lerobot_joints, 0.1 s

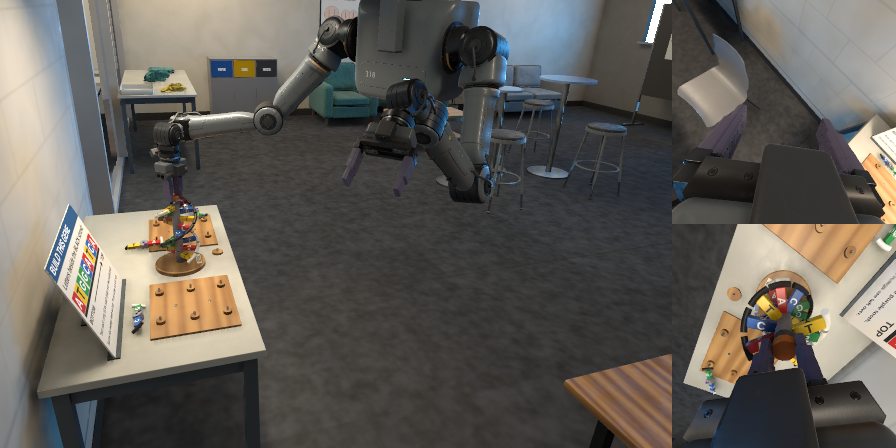R joints 26 25 37 53 -65 -88 -82, 470 -571 252, 0 1 -100, 97 23 0, 31. L joints 14 12 2 123 -12 -90 26, 572 314 548, 73 18 -65, 24 -97 0, 94. Torso joints 706. Base. Camera 1301 844 854, -70 -59 -40, -66 75 4
{"right_j1.pos": 26.0, "right_j2.pos": 24.7, "right_j3.pos": 37.1, "right_j4.pos": 53.4, "right_j5.pos": -65.2, "right_j6.pos": -87.5, "right_j7.pos": -81.8, "right_grip.pos": 33, "left_j1.pos": 14.1, "left_j2.pos": 11.6, "left_j3.pos": 1.8, "left_j4.pos": 123.1, "left_j5.pos": -11.8, "left_j6.pos": -89.5, "left_j7.pos": 26.0, "left_grip.pos": 100, "t1.pos": 705.8, "forward.pos": 0.0, "left.pos": 0.0, "turn_left.pos": 0.0}

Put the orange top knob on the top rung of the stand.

{"right_j1.pos": 25.8, "right_j2.pos": 25.2, "right_j3.pos": 35.7, "right_j4.pos": 52.7, "right_j5.pos": -63.9, "right_j6.pos": -86.0, "right_j7.pos": -82.2, "right_grip.pos": 0, "left_j1.pos": 14.1, "left_j2.pos": 11.6, "left_j3.pos": 1.8, "left_j4.pos": 123.1, "left_j5.pos": -11.8, "left_j6.pos": -89.5, "left_j7.pos": 26.0, "left_grip.pos": 100, "t1.pos": 705.8, "forward.pos": -0.1, "left.pos": 0.0, "turn_left.pos": 0.0}
